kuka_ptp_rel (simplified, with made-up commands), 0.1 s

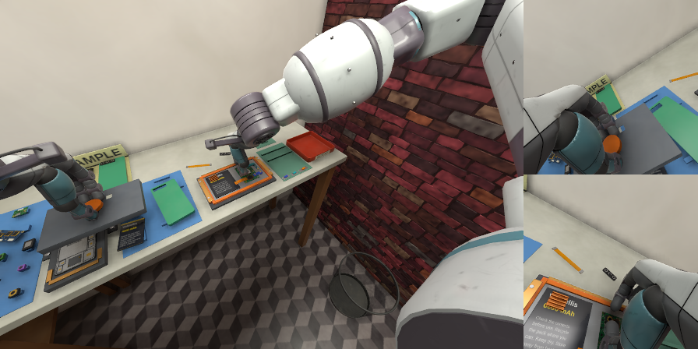R joints -19 128 44 131 54 -65 101, 663 -217 23, 0 0 -100, 98 -22 0, 8, tips 24 38 133, 26 78 135, 9 54 93. L joints 123 57 -78 136 58 -88 77, 629 143 118, 2 -3 -100, -100 0 -2, 28, tips 21 -35 154, 34 -83 155, 9 -83 154. Torso joints 276. Base. Camera 248 -43 428, 60 -38 -70, -53 -85 0

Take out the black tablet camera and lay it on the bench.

R: PTP_REL {A1 -0.33, A2 -0.21, A3 0.30, A4 0.04, A5 -0.14, A6 -0.19, A7 -0.12}
R: GRIP(8.5)
L: GRIP(12.0)
